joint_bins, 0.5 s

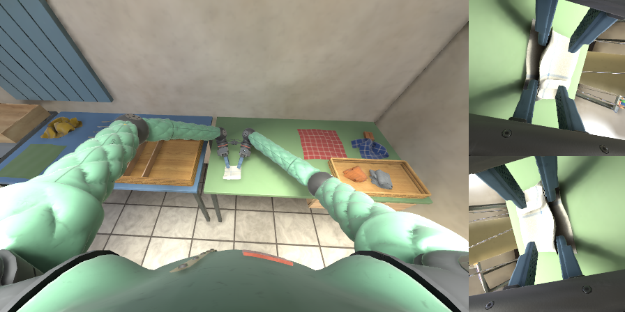R joints 40 17 -56 65 85 -105 -41, 698 -29 832, -69 31 -65, 68 -3 -73, 28. L joints 70 19 -114 64 130 -80 -53, 701 41 831, -71 -25 -66, -68 2 73, 27. Torso joints 916. Base. Head 0 52. Camera 142 1 1667, 61 0 -79, 0 -100 0

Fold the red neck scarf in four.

135 125 130 121 128 125 125 71 131 126 133 120 128 120 127 69 128 128 128 128 128 128
